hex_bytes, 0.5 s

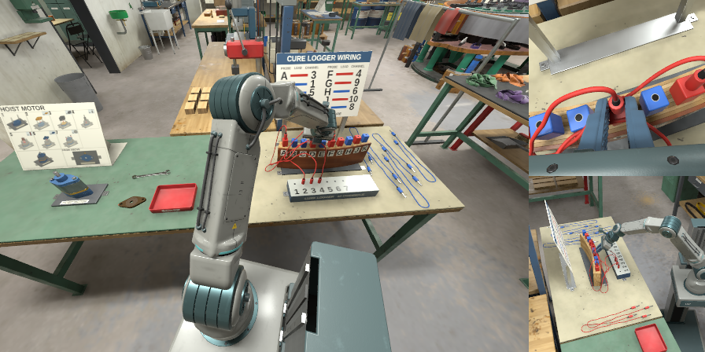R 218 498 691, 11 75 65, 98 0 -17, 16. Base. Head -77 47. Camera 681, 0 73 68, 100 0 0

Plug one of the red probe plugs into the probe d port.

8AA7FC82F80A7FD7FBD65800800800800800
